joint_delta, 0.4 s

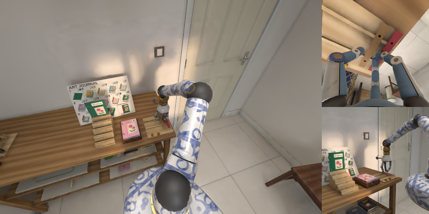R joints -113 -58 -135 89 -48 54 107, 474 -322 869, 0 0 -100, -39 -92 0, 21, tips 0 -38 147, 8 4 147, -7 4 147. Torso joints 573. Base. Camera 2 98 1601, 55 -46 -70, -65 -76 0

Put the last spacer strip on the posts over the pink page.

R508468519501451499529499t500500500i500500500m500500500 B500500500
